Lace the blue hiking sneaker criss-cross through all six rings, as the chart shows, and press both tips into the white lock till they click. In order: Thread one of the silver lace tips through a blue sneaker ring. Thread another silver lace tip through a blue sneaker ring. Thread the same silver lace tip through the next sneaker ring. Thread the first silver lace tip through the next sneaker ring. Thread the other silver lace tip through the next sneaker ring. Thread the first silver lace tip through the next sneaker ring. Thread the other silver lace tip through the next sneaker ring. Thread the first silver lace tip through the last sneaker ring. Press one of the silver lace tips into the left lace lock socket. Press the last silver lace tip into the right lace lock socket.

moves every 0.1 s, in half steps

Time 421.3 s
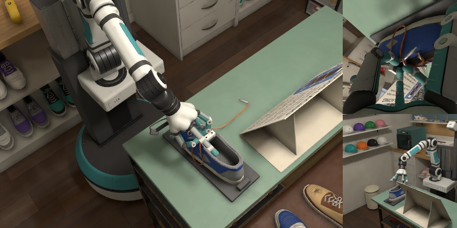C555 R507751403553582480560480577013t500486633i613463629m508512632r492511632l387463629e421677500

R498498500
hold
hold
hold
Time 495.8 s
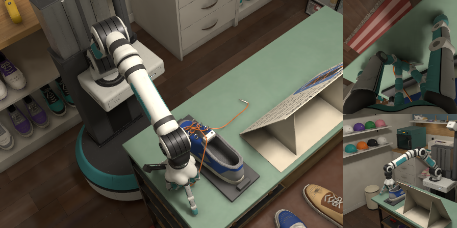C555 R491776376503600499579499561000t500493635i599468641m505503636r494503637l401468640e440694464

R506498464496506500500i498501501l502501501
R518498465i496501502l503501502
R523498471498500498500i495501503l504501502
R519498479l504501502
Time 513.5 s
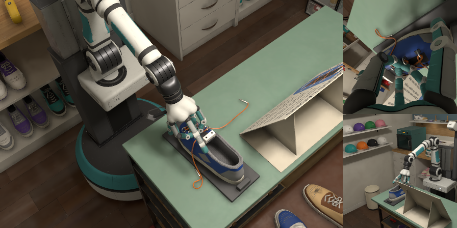C555 R501754408534588467574497567000t500495635i595469642m505505636r494505637l404468641e419676506

Rl502501501
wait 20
Rt500505495i501500499m495495496r506495495l499500499
Rt500500496i508497495m498499496r503499495l492497495
Rt500494498i516495490m502505498r499504496l485495490
Rt500492498m504507499r497508499l485495489
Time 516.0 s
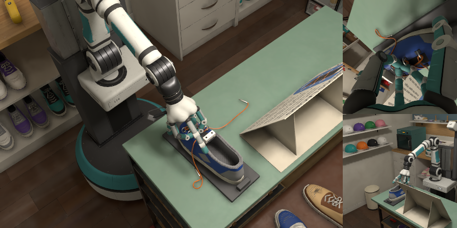C555 R502754408534588467574497567000t500493633i601467639m506506634r493506635l400467639e419676506

Ri512496491m503506498r498506498l488496490
Rm503506499r499504498l493498494
Rr500501498
Rm503504501
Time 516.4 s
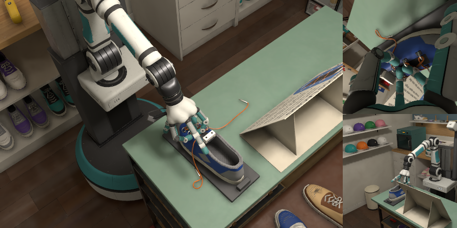C555 R501755407534588467574497567012t500486632i612463630m508512631r492511633l388463629e419676506

Rm503502502
R496496502
R494490502m502501503
R492482504
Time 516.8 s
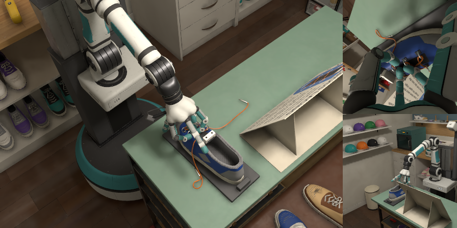C555 R501754408534588467574497567014t500486632i613463629m510514633r492511632l387463629e418676506

R486476495502500500500t500499500r499501500
R475472475504498500500m500499500
R465476450508496500500m499499499
R460484422514496499500
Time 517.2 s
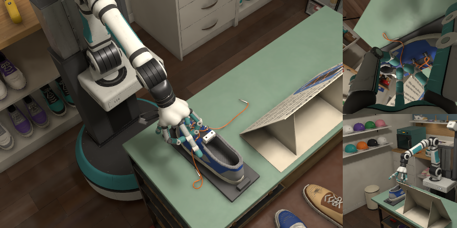C555 R495748400535589472572493569015t500485632i613463629m510513633r491512632l387463629e419676505

R463496408516496501500m499499499
R473506409514498505500
R496522422513500511500
R527544441513500519500
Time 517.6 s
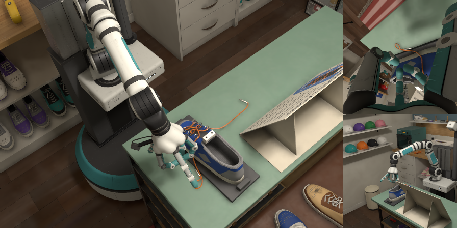C555 R492752382529594483572490569015t500485632i613463629m509513633r491512632l387463629e427680486

R550560453513502525500
R558564461511504527500
R550554469507504524500
R535538480505502516500
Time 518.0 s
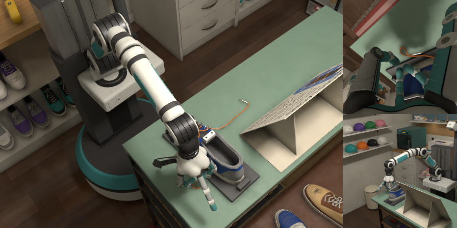C555 R503765374511599491575498566015t500485632i613463629m509513633r491512633l387463629e441693467

R519520489503502510500
R506508498
hold
hold
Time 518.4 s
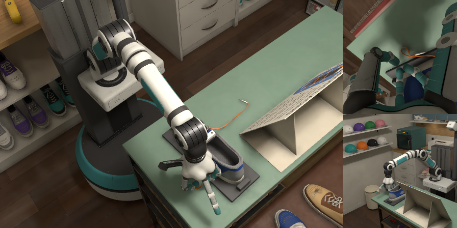C555 R505767373507599492575500566015t500485632i613463629m509513633r491512633l387463629e445696464

hold
hold
R498498500
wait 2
R490510501504500502500r501500500
R482526503506500506500t500503498i497501503m498498498r502498498l503501503
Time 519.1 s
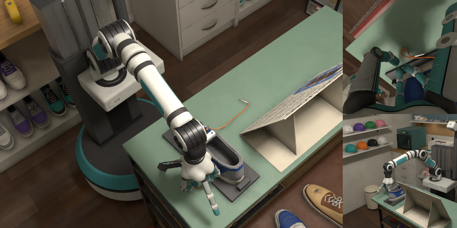C555 R504769373506600494575499566015t500485632i613463629m509512633r491512632l387463629e445697463

R478538503508500508500t500501500i500501500m499499500r501500500l500500501
R478542505508500508500t500502499i498501502m498498499r501498499l502501502
R484538503t500499501i501500499m500500501r500500501l499500499
R494526502
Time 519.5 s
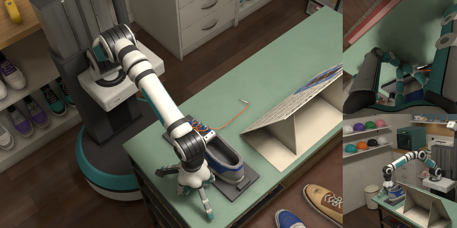C555 R500778374502600498575500566011t500487632i612464630m508511632r492511632l390465632e446699461

R498516500
R498510500
hold
hold
R498504500t500501500m500499500r501499500
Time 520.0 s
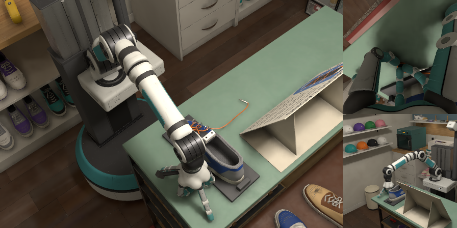C555 R500779374502600498575500566012t500486632i612464630m508511632r492511632l390465632e446699460

Rt500505500m498497500r503496500
Rm498497501
Rt500505500m498497501r503496500
Rt500505500m498497501r503497500
